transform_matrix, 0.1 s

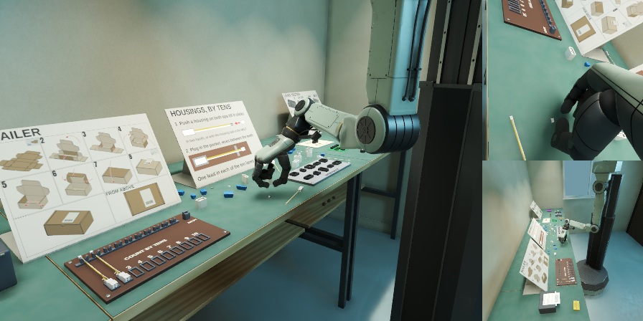R 265 -294 813, 0 1 -100, 100 8 0, 1, tips 22 42 128, 24 71 131, 8 52 89, -14 49 80. Base. Camera 427 632 1157, -7 -96 -26, -100 8 -2
matrix: -0.083 0.997 -0.002 0.265 0.997 0.083 0.006 -0.294 0.006 -0.002 -1.000 0.813; gripper: 0.001; thumb: 0.022 0.042 0.128; index: 0.024 0.071 0.131; middle: 0.008 0.052 0.089; ring: -0.014 0.049 0.080
base: 0.000 0.000 0.000

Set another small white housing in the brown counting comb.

matrix: 0.178 0.984 -0.003 0.262 0.984 -0.178 -0.002 -0.296 -0.002 -0.002 -1.000 0.813; thumb: 0.022 0.041 0.128; ring: -0.014 0.049 0.079
